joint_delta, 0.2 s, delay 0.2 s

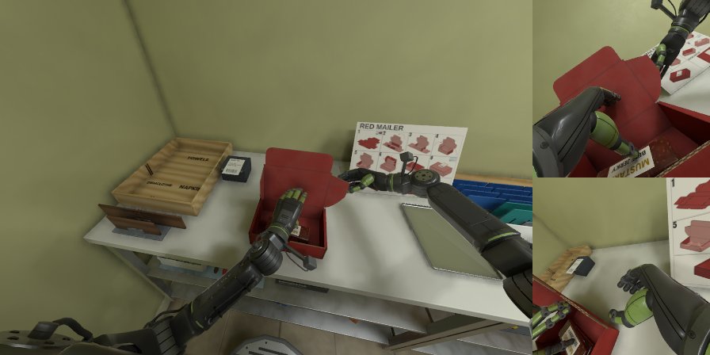R joints 63 42 -64 61 127 -52 7, 608 -171 139, -24 85 -47, 97 20 -13, 46, tips 15 16 124, 21 77 125, 4 77 125, -12 78 122, -27 80 109. L joints 10 8 -42 113 -36 -42 46, 500 -24 100, 71 -22 -67, -65 16 -74, 96, tips 14 10 123, 21 -105 124, 4 -106 126, -12 -108 122, -28 -103 103. Torso joints 452. Base. Camera 104 13 580, 74 14 -66, 18 -98 0

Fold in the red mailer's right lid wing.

R476555486635476571567499t500499500i500500500m500500500r500500500l500500500 L490509504488476527568500t503511496i500500500m500500500r499499500l500499499 B500500500
